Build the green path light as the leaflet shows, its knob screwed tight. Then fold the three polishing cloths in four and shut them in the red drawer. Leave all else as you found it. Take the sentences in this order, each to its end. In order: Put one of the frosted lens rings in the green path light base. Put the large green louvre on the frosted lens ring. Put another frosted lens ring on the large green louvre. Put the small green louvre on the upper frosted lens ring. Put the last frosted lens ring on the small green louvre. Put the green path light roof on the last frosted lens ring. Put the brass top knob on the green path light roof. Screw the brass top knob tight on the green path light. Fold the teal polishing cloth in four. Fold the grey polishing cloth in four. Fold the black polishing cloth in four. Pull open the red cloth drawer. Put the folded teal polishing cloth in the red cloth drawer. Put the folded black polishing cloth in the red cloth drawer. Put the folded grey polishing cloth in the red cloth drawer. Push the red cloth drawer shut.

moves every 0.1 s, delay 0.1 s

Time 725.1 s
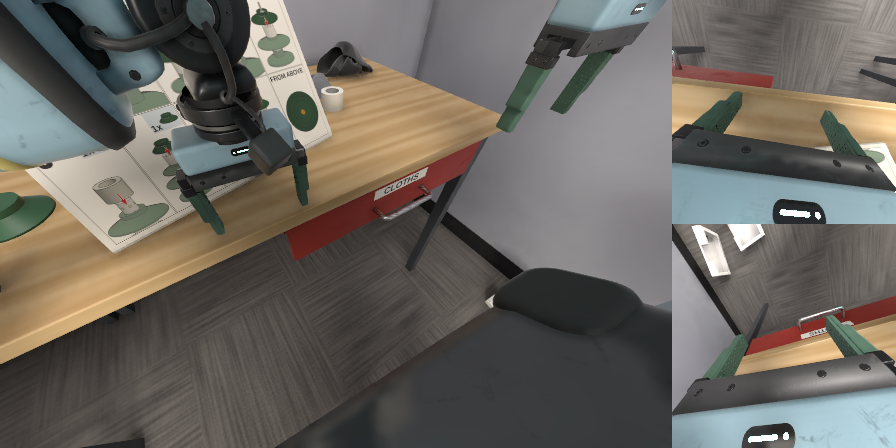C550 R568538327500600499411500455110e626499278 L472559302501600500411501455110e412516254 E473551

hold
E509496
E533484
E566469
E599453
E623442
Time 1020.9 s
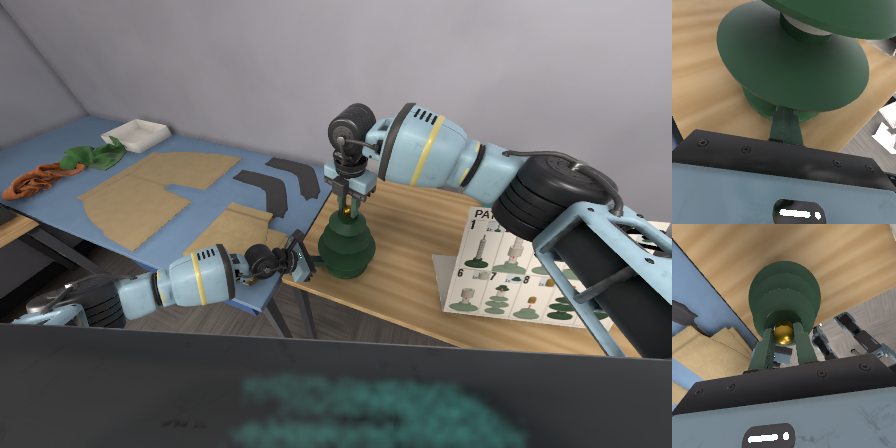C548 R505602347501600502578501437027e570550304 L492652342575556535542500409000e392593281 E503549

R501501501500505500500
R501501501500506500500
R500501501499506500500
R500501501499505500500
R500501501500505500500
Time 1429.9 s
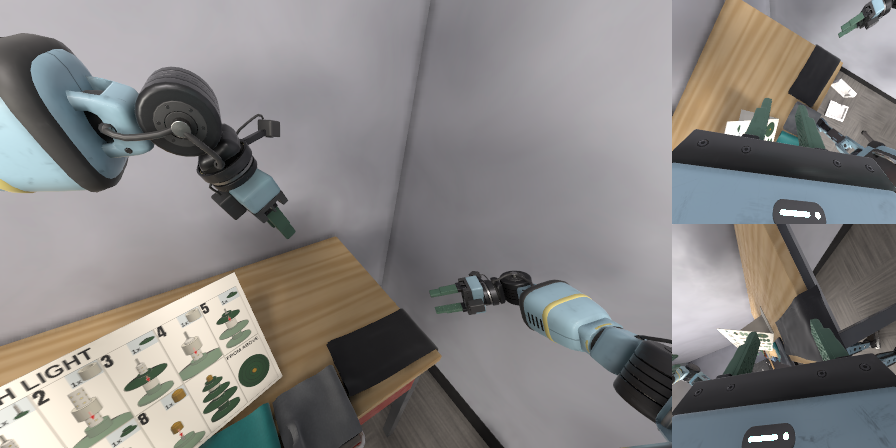C534 R570645351408539508539592499071e613591278 L473553330531589534571502429035e388511274 E494534

R501507495509493507500 L487459504506496494500
R501506495509493507500 L488461503505496494500
R500504496505495505500 L493476502503498496500
L498492501
hold
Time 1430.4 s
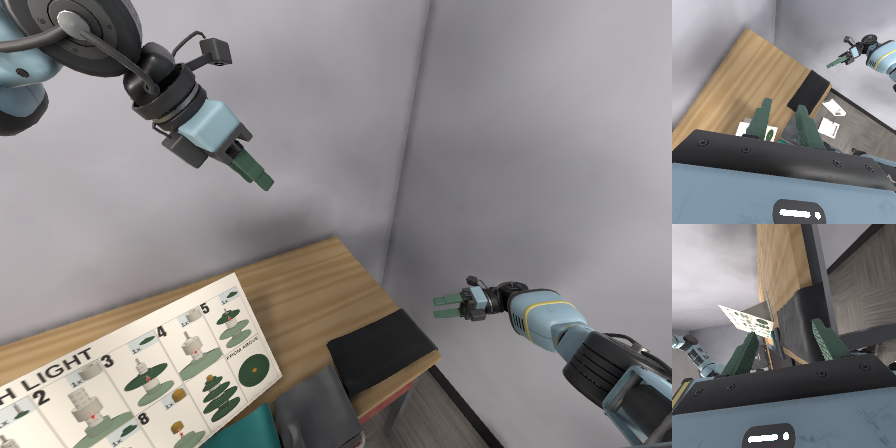C534 R571648349404527502527595515075e603594284 L468536332537583542575500434035e384509269 E494534

hold
R501501500 L500502500
R500510498499500499500e506507498 L500510503499500500500e498515510
R500521496498500499500e514519493 L499521505498500500500e496536523
R501530497498500500500e516529493 L499530505e495549530
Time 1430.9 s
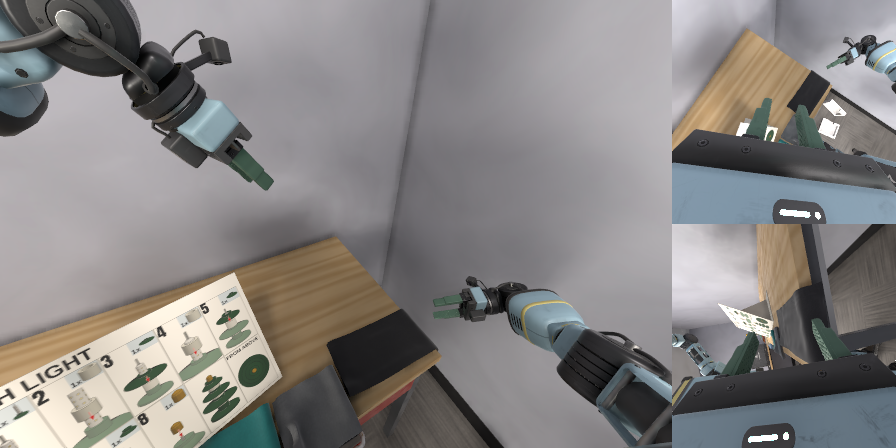C534 R571650346404528502528595514075e605597281 L468537331537583541575500433035e383515272 E494534

R501526502e515529496 L500526501500500500500e495550527
R500520502e515526495 L500521498e498545523
R500516502e514524494 L500516497e500539519
R500513503501500500500e513523494 L501513497501500500500e503536518
R500509504502500500500e514522493 L501509497502500500500e505534518
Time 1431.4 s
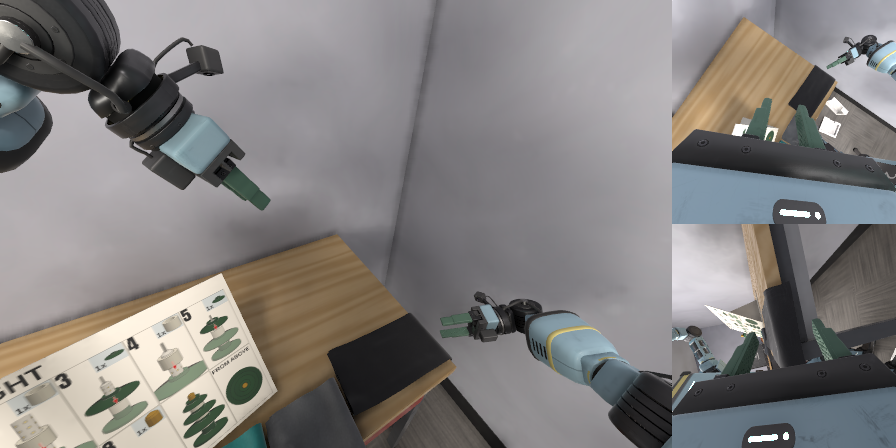C534 R572650334404528502528595513075e613598266 L469537319537583541575499434035e384526272 E494534

R500501503e512514493 L501502497e506524514
R500497502 L501497498501500500500e505510508
R500497501 L500497499
hold
hold
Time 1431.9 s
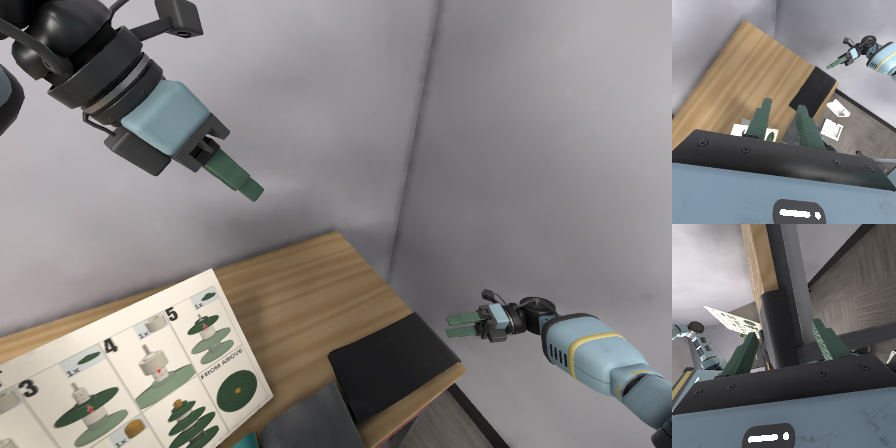C534 R572644331404528502528595515075e616595261 L470531314537582543575500434035e386526272 E494534

R492502495500500501503
R485503491500501501506
R482503489500501500500
R483502490 L500501500
R485502492
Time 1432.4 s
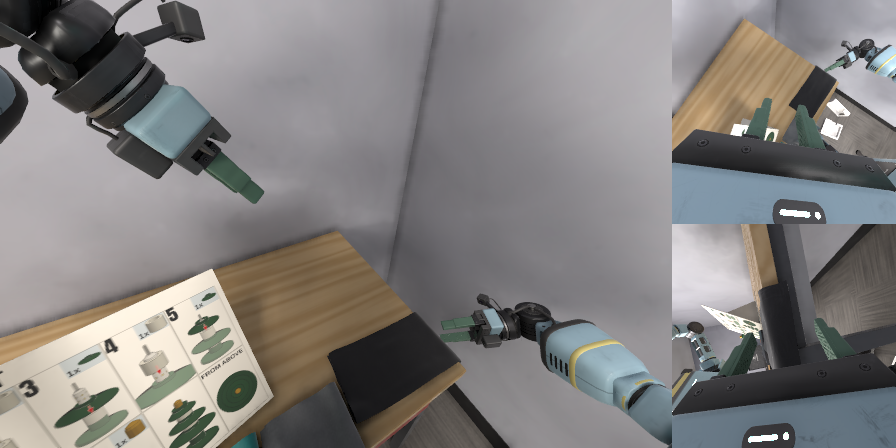C534 R566645328404527503528595515081e619596256 L470532314537582542575500434035e386526272 E494534

R488501494
R490501494
R490501494
R490500494
R491500495500500500489
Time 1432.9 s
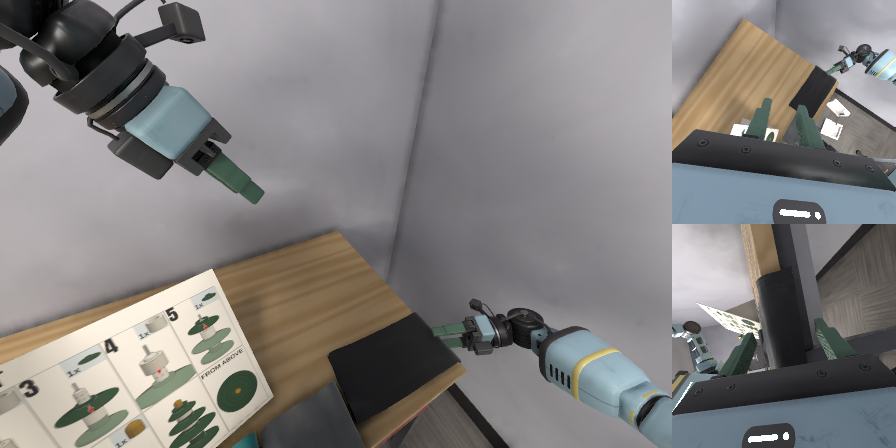C534 R559645324404527503527595515081e620597253 L470532314537582542575500434035e386526272 E494534

R495498497
R500496500500500500489
R503496502
R504498502
R504499502
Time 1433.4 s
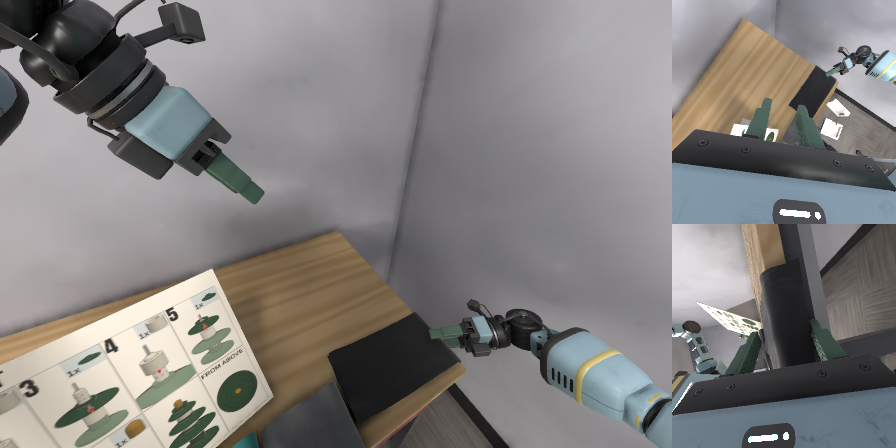C534 R558644324404527503527595515068e621596252 L470532314537582542575500434035e386526272 E494534

R504499503500500500495
R505499503
R505499502500500500497
R504498502
R504498502500500500496
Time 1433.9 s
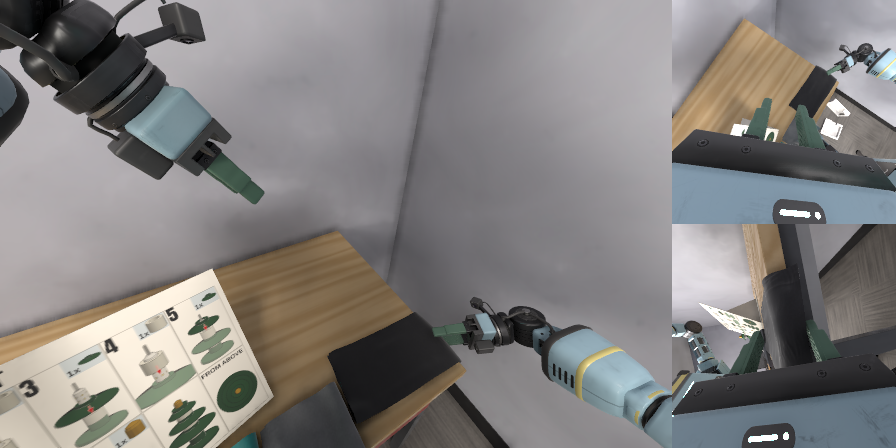C534 R561643325404527503527595515060e621596253 L470532314537582542575500434035e386526272 E494534

R504499502
R504499502500500500497
R503498502
R503497502500500500493
R504497502
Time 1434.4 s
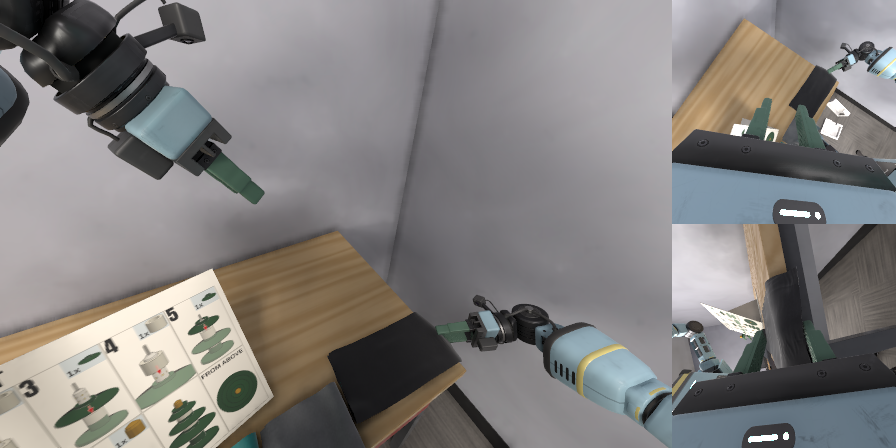C534 R563642326404527503527595515047e621595254 L470532314537582542575500434035e386526272 E494534

R504497503500500500494
R504497503
R504497502500500500494
R504497501
R503497501500500500495
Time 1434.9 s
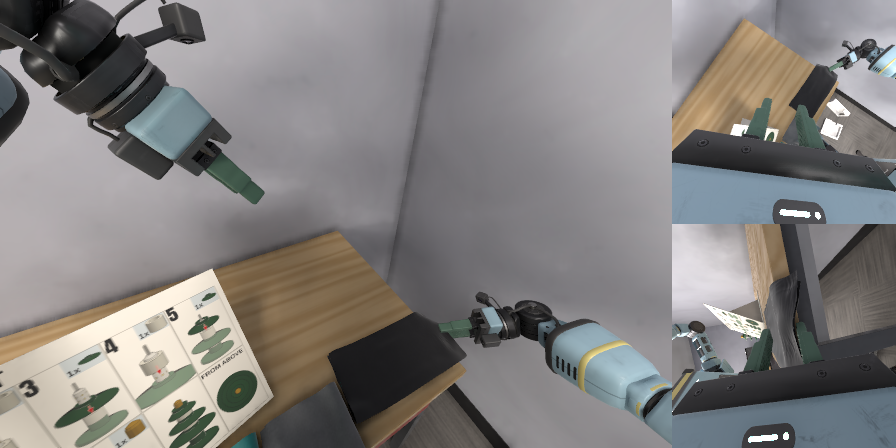C534 R565640327404527503527595515034e621594255 L470532314537582542575500434035e386526272 E494534

R502497501
R502497501500500500491
R502496501
R501496501
hold
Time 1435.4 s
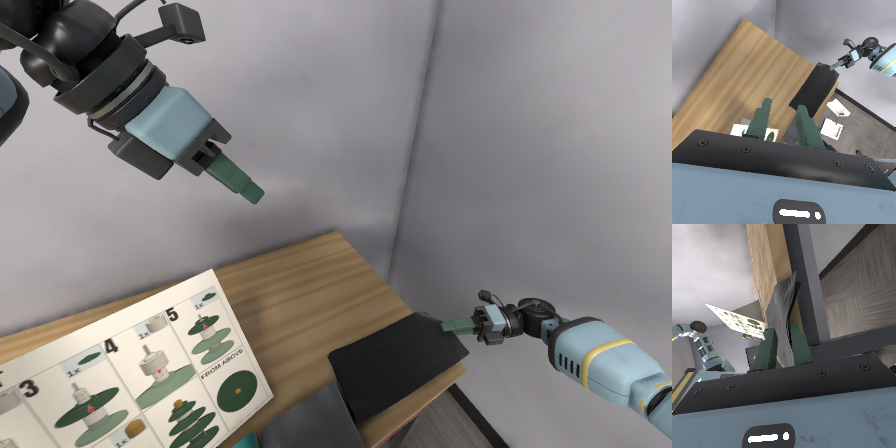C534 R566638328404527503527595515020e622593255 L470532314537582542575500434035e386526272 E494534

R500499500
hold
hold
hold
hold
R499501500500500500496
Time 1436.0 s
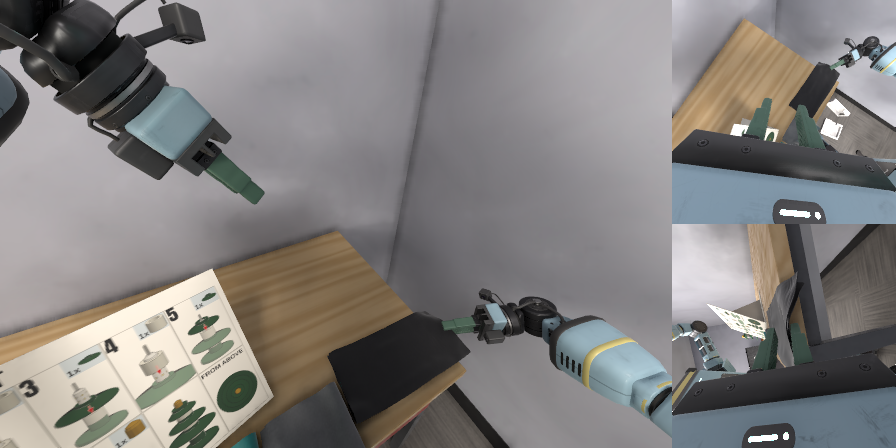C534 R566638328404527503527595515020e622593255 L470532314537582542575500434035e386526272 E494534

hold
R499501500
hold
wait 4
R500500500500499499484
hold
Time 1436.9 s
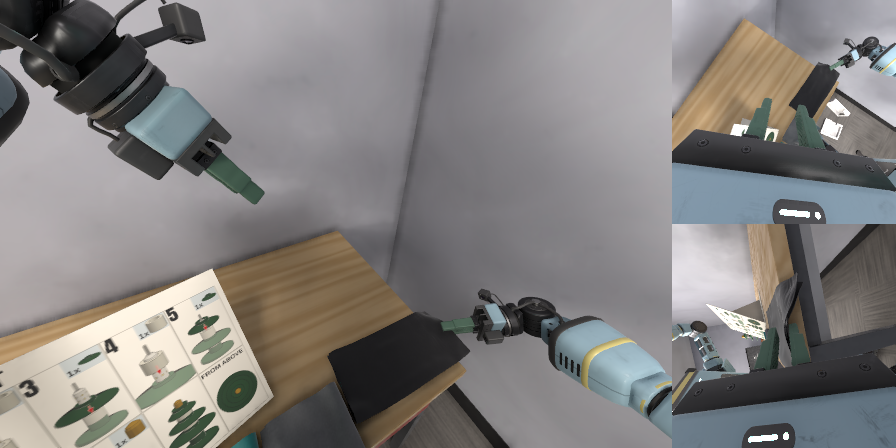C534 R566638328404528502528595515016e622593255 L470532314537582542575500434035e386526272 E494534

R500500500500500500500
hold
hold
hold
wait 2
R496494499502500495500
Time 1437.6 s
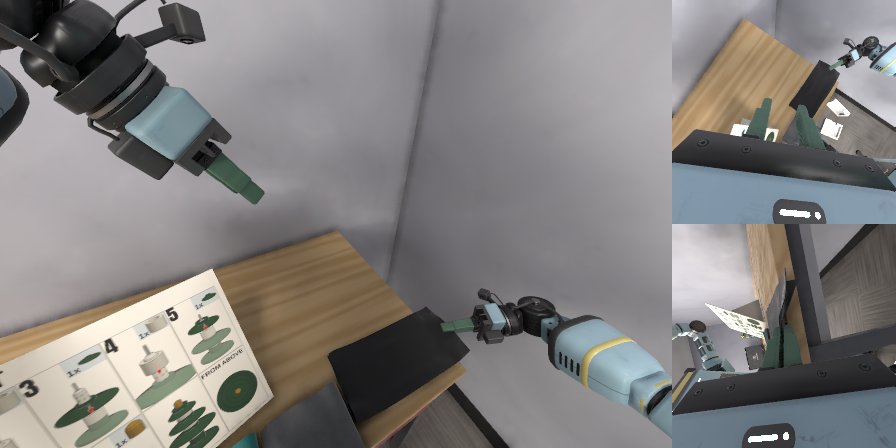C534 R566638328404528502528595515003e622593255 L470532314537582542575500434035e386526272 E494534

R492489497504501490500
R491486495505501488500
R491486495505500488500
R491486496504500490500
R490485496503500493500
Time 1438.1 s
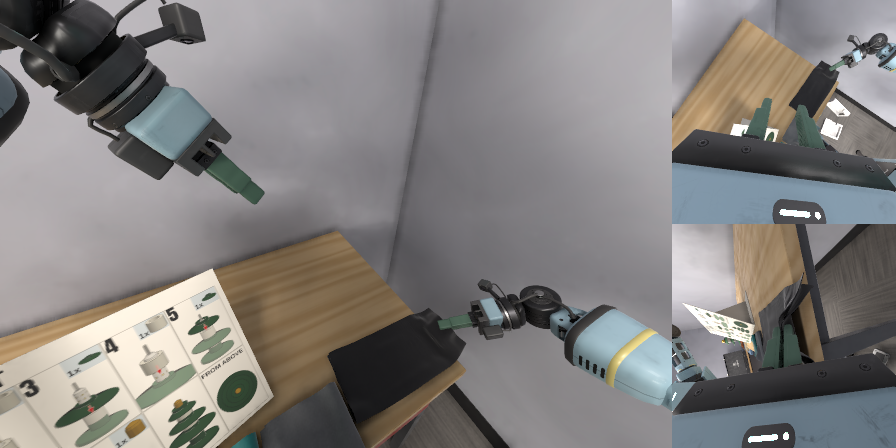C534 R561631326412546506546586522003e630584251 L470532314537582542575500434035e386526272 E494534

R490484495503500495500
R490483495503500494500
R490484495502500494500
R490485495502500495500
R489488495502500496500
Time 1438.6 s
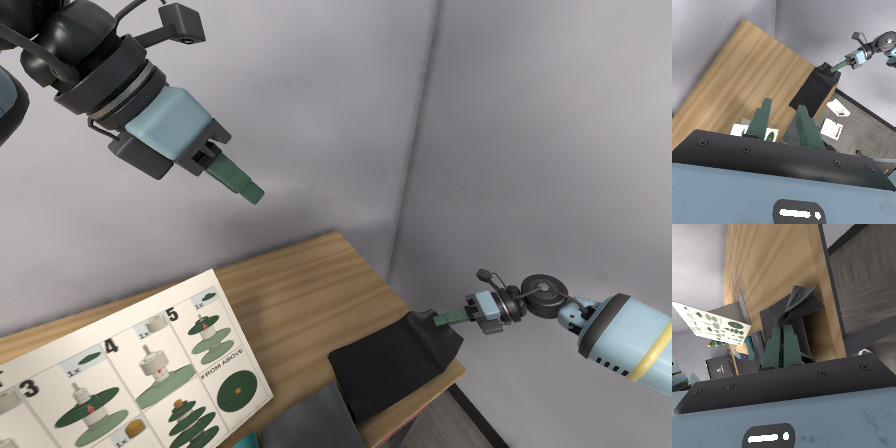C534 R556622323417555509555579526003e633577249 L470532314537582542575500434035e386526272 E494534

R487492494
R486494494501500498500
R486493493
R486493493501500499500
R486494493501500498500
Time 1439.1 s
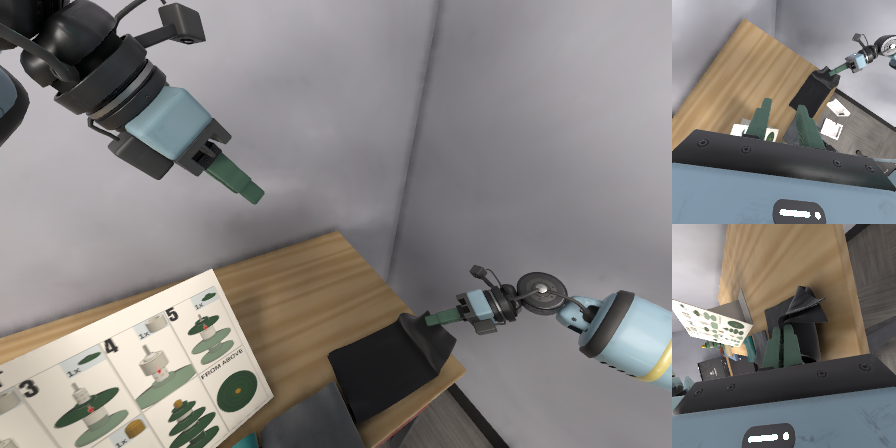C534 R548618319419558510558577527003e634575250 L470532314537582542575500434035e386526272 E494534

R486494494
R486494494501500499500
R484498493
R483503492
R483506491
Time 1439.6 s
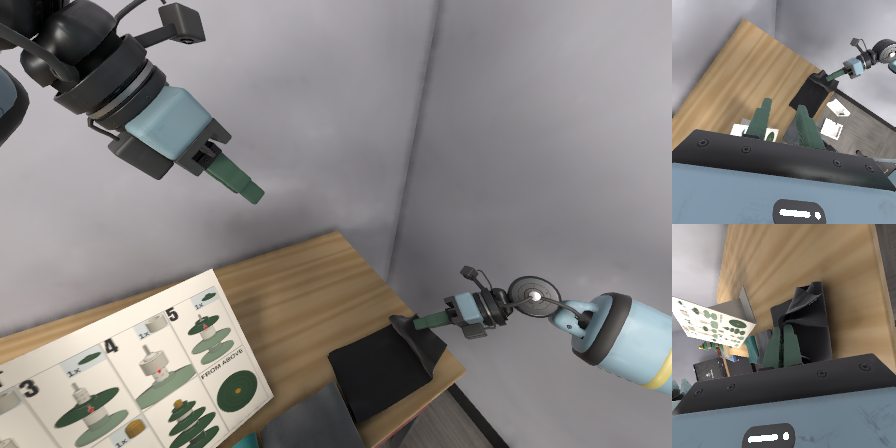C534 R540617316420559511559575528003e633576251 L470532314537582542575500434035e386526272 E494534

R483506492
R483507492
R483506492500500499500
R484507492501500496500
R484508492503500492500
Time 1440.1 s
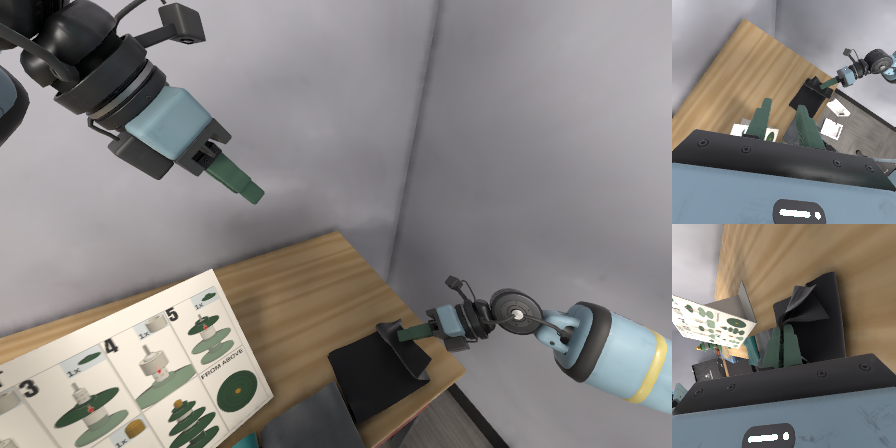C534 R530620311422561511561574528003e631580253 L470532314537582542575500434035e386526272 E494534

R485508493505500491500
R485508493505500491500
R486508494504500491500
R487509494504500491500
R487510494504500491500e488507512
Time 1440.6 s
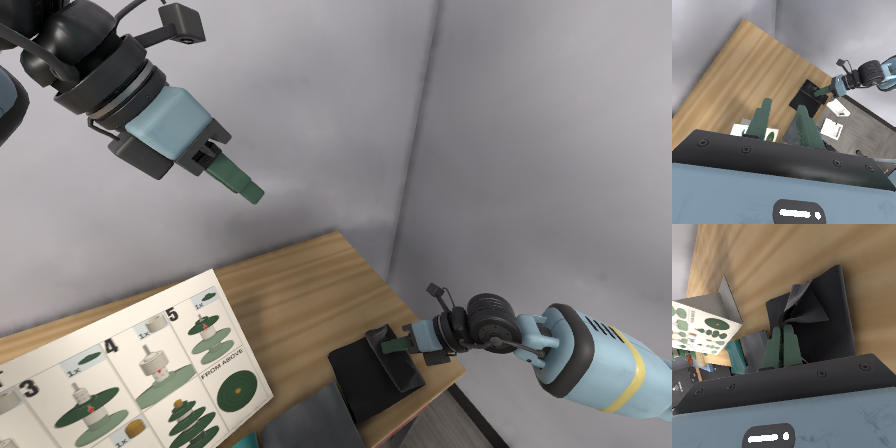C534 R522625308433572516573560534003e626584259 L470532314537582542575500434035e386526272 E494534

R487510494504500491500
R489509495504500491500
R490509495504500491500
R490510495504500491500
R490509496504500491500
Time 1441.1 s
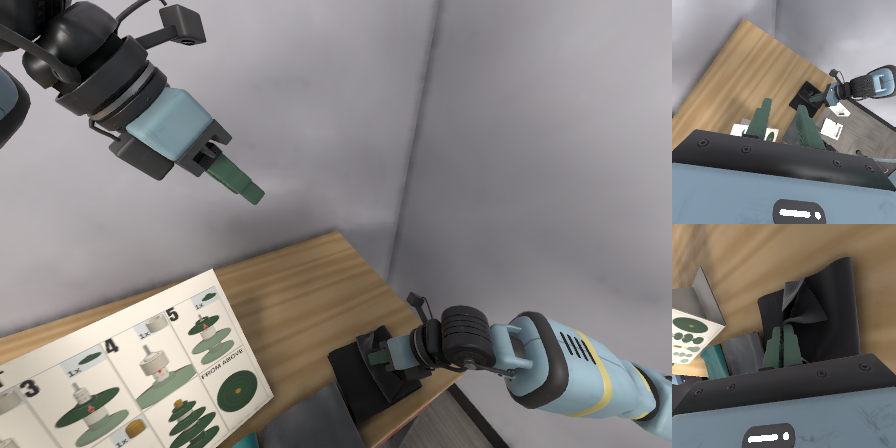C534 R516631305446581522581544538003e618590265 L470532314537582542575500434035e385526272 E494534

R494505497
R498502499501500498500
hold
hold
hold
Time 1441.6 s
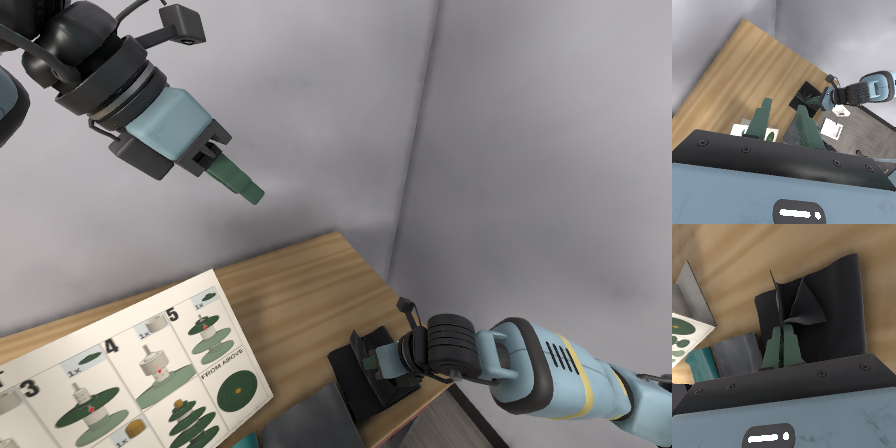C534 R514632304450583524583539539003e615592266 L470532314537582542575500434035e385526272 E494534

hold
hold
R498501499501500498500
R496503498503500495500
R495504497503500494500
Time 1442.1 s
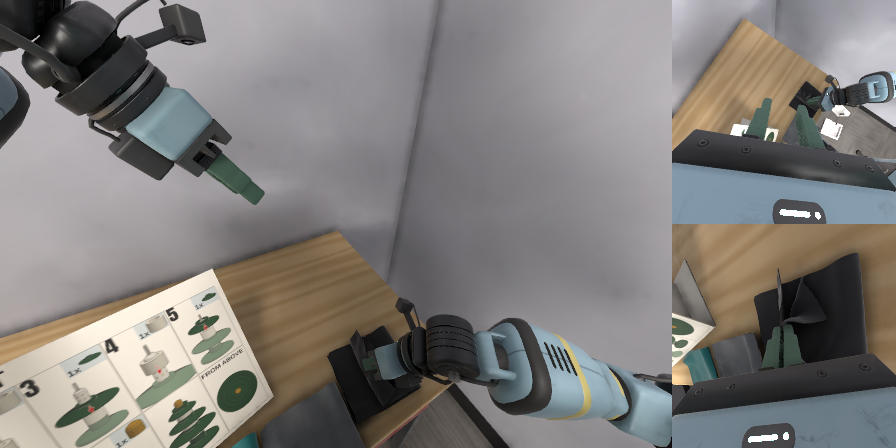C534 R514633304453584526585535540003e613593267 L470532314537582542575500434035e385526272 E494534

R495504497503500494500
R495503498503500494500
R495503498503500493500
R495503497503500493500
R495503497503500493500
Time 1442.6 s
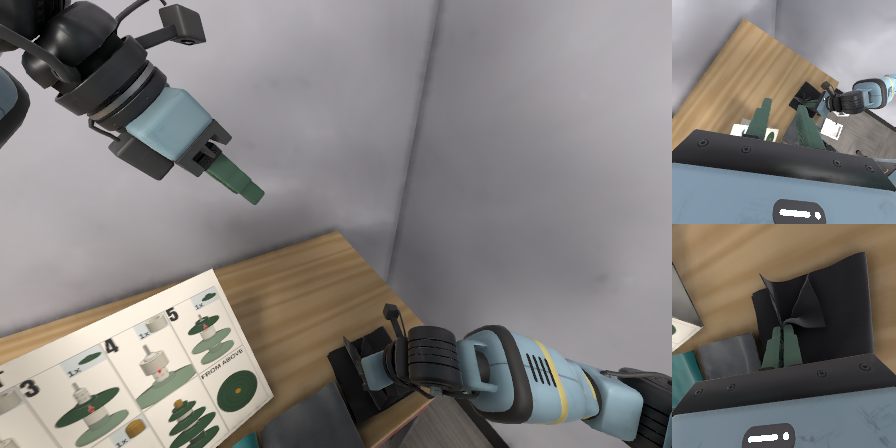C534 R511634302463588530588523541003e607596271 L470532314537582542575500434035e385526272 E494534

R495503498504500492500
R496502499505500490500
R496502498505500488500
R496502498505500488500
R496502498506500488500e477500514
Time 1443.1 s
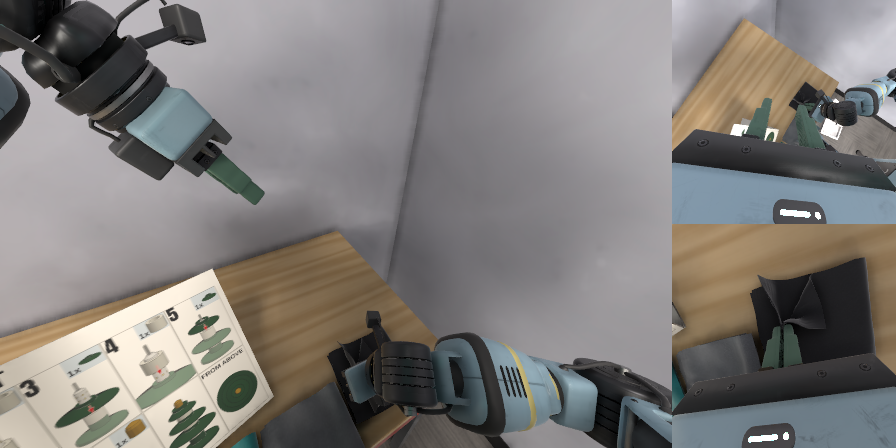C534 R509636301480590538590502543003e596599276 L470532314537582542575500434035e386526272 E494534

R497501498506500488500e477494517
R496500498505500488500e476490519
R496501499505500488500e475488520
R497501499505500488500e475487519
R497501499505500488500e475487517
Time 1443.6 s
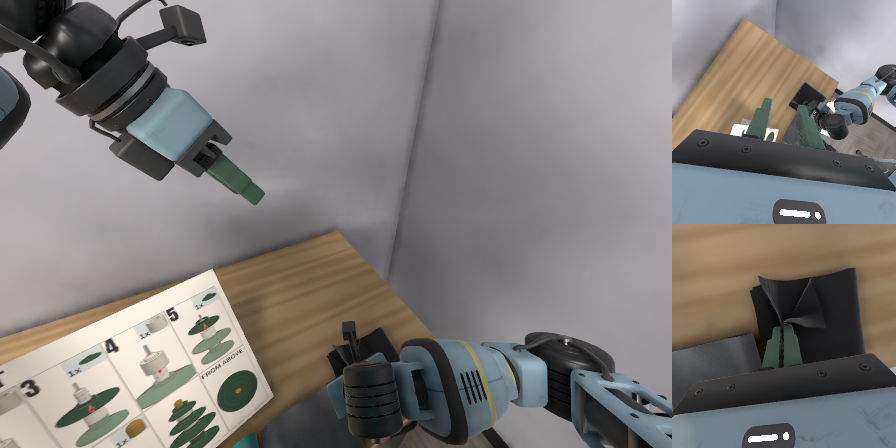C534 R507636300500588548588477542003e583594286 L470532314537583542575500434035e386526272 E494534

R497500499506500489500e474486516
R498500498506500489500e473486515
R498500499505500489500e472486513
R497500499505500488500e471486511
R497500499505500488500e470486509
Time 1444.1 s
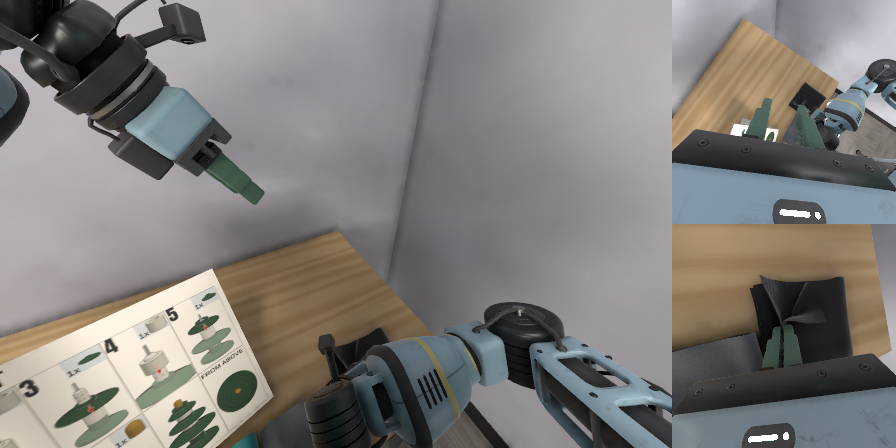C534 R506637300518580557580455538003e568586294 L470532314537582542575500434035e386526272 E494534

R497500498505500489500e470485508
R497500498505500489500e467478510
R497499499505500490500e465474509
R498499500503501493500
hold
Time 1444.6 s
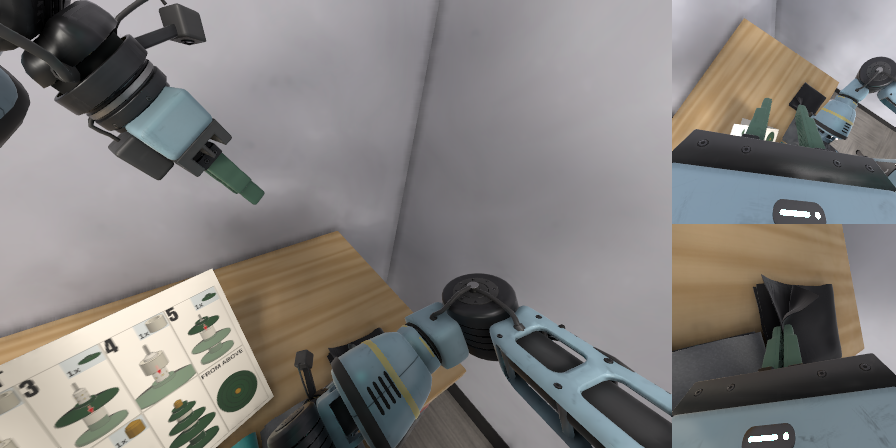C534 R504636299533570563570437533003e553576298 L470532314537582542575500434035e386526272 E494534

hold
hold
hold
hold
R500500500500499500510e497494502
R500499500500499500505e495490503
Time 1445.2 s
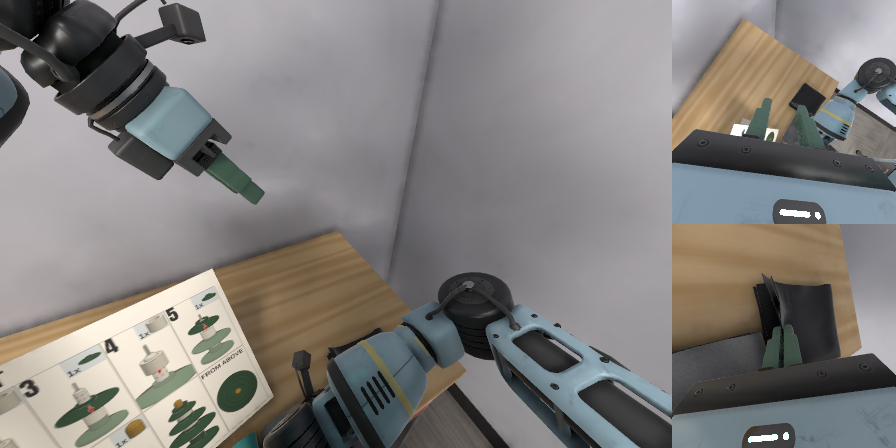C534 R504637299533570563570437533003e552575299 L470532314537582542575500434035e386526272 E494534

R499499500e495491502
R499499499500500500504e495492501
R499499499e495492501
R499499500500500500503e495492502
Re495492502
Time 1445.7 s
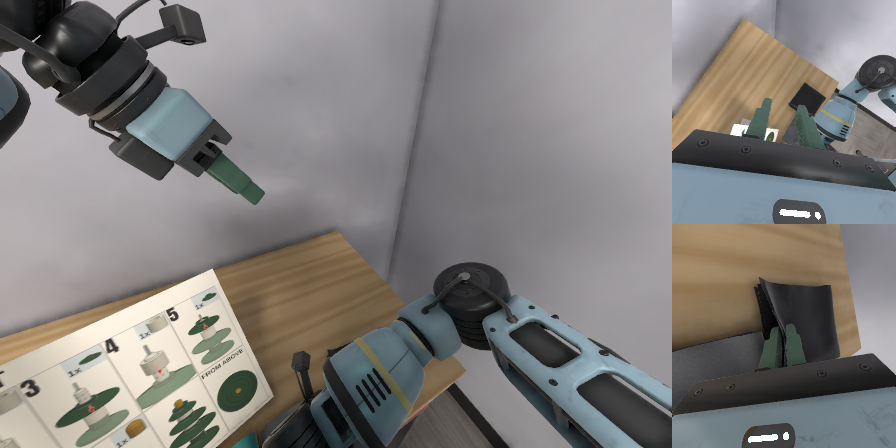C534 R504636299533570563570437534012e549571300 L470532314537582542575500434035e385527272 E494534

Re495492502
R499499500e495491501
R499499499e494492501
R496499498e492492500
R493500496500500500503e489494499
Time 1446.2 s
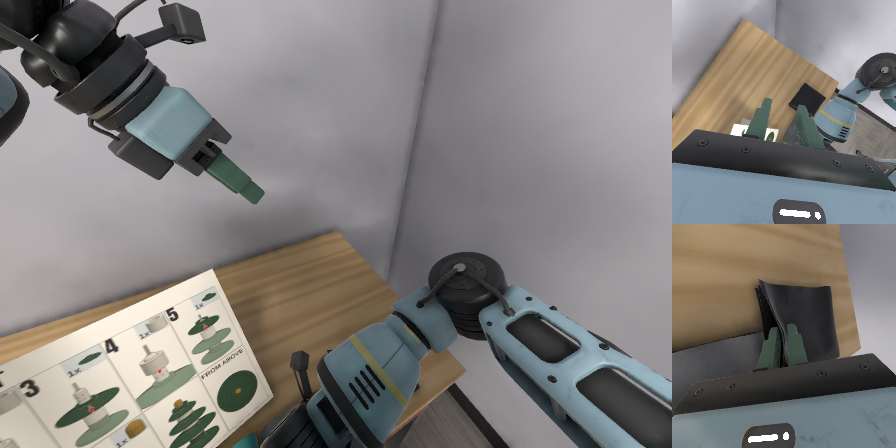C534 R503636299533570563570437534012e546566300 L470532314537582542575500434035e386526272 E494534

R492499497e488493499
R492499496e488494499
R492498496e488493499
R492499496e488493498
R492500497e489493498
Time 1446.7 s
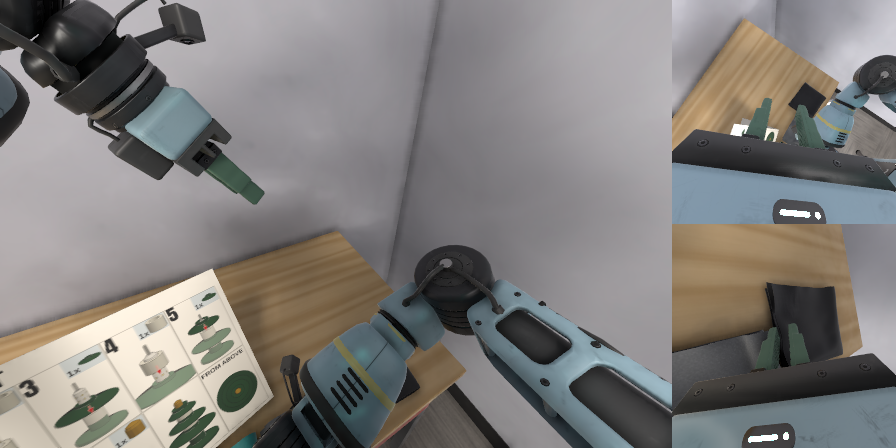C534 R499635296533570563570437534015e539562299 L470532314537582542575500434035e386526272 E494534

R493498497500500501500e490491498
R494492497498500503500e495484501
R495485497497500506504e501477503
R496483498497500507500e507479504
R497483499497500507500e511484505
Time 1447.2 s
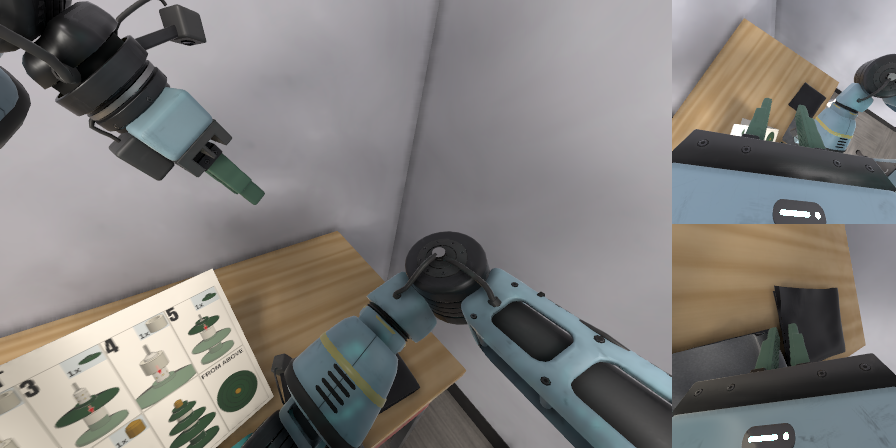C534 R496631295528573562574442535019e538554300 L470532314538582542575500434035e386526272 E494534

R496483498496500507500
R496483498496500507500
R498489500
hold
R500500500
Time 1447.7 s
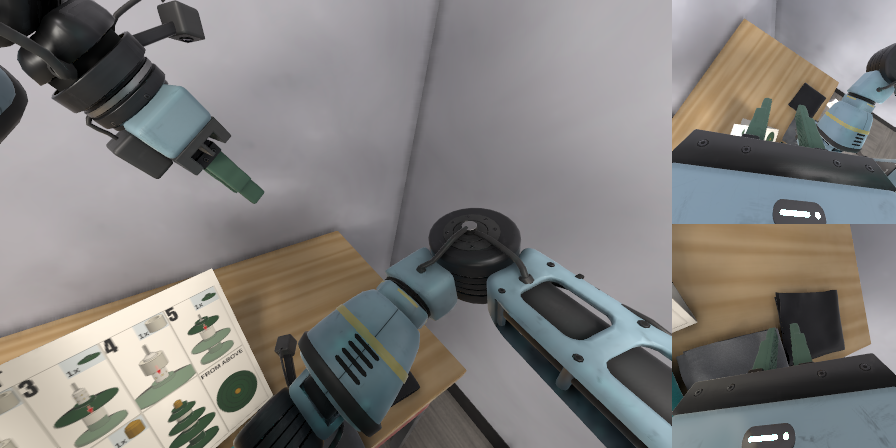C534 R494623294520579557579452538019e543549302 L470532314537582542575500434035e386526272 E494534

hold
R501500500499500501510
R508500502494502503500
R514499504488503505513
R517499504486503506500
R517498504486503506508
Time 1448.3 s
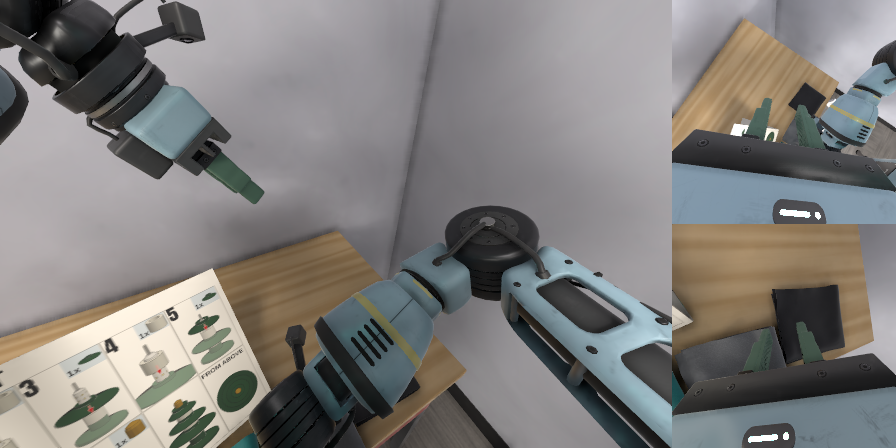C534 R498623295518586547583461541037e555549303 L470532314538582542575500434035e386526272 E494534

R517498504485503506500
R517499504486503506506
R519504505487502506500
R521508506487502506507
R521510507488502505500
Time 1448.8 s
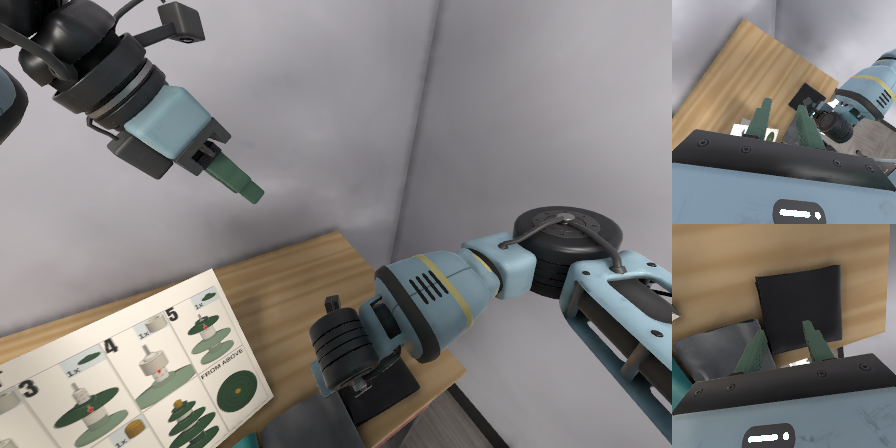C534 R508623298509597522588482544057e579550302 L470532314538582542575500434035e386526272 E494534

R521510507488502505506e534505490
R521509506488502505500e533504489
R520509506489502505500e529505489
R512506503493502503500
R504501501
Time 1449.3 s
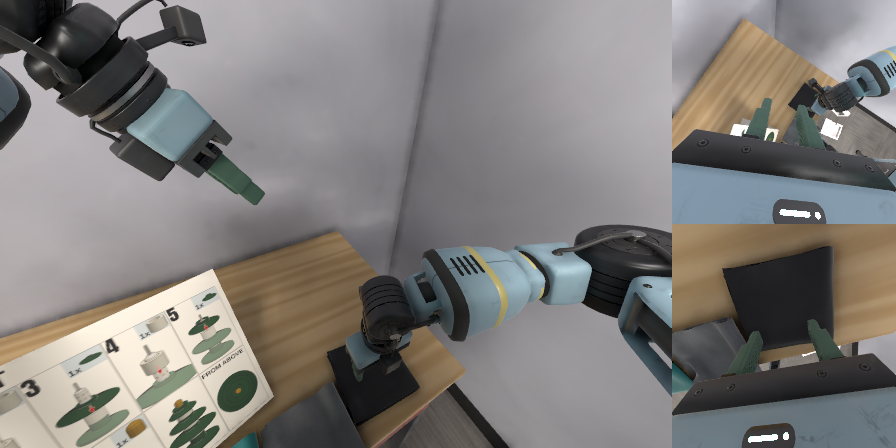C534 R519629301500600501591500542064e594553297 L470533314537582542575500434035e385527272 E494534

hold
hold
hold
hold
R500513501500499499500
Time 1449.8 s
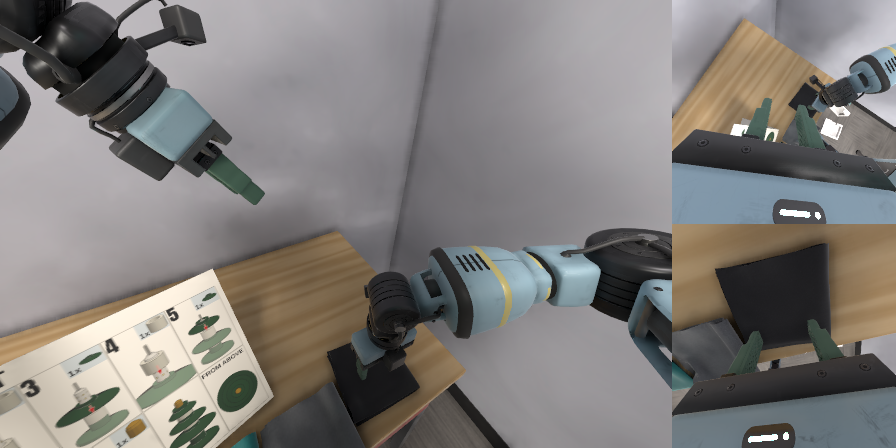C534 R519629301500600500591500542064e594553297 L470532314537582542575500434035e385527272 E494534

R500525501
R501519501
R500506501
R500500500
hold
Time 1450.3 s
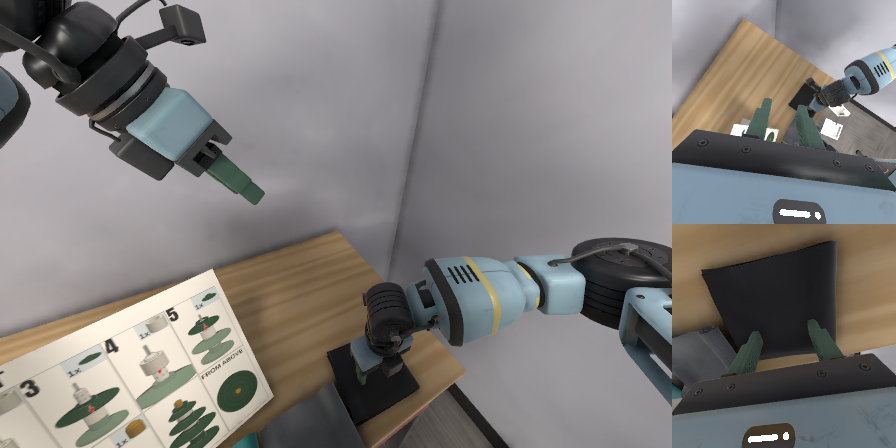C534 R519636301500600500590500543064e593557297 L470532314537582542575500434035e385526272 E494534

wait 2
R500501500
R500503500
R500504500
R500504500
R500505500
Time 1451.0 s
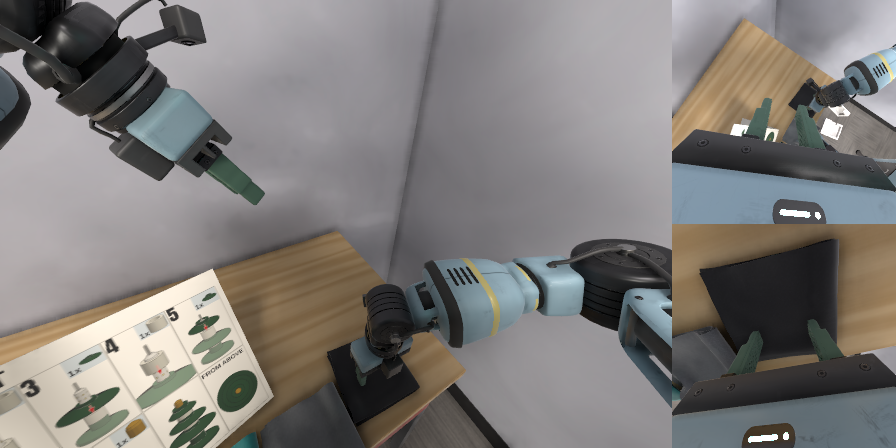C534 R519637301500600500590500543064e593558297 L470532314537582542575500434035e385527272 E494534

R500505500
R500504500
R500504500
R499505500
R499505500
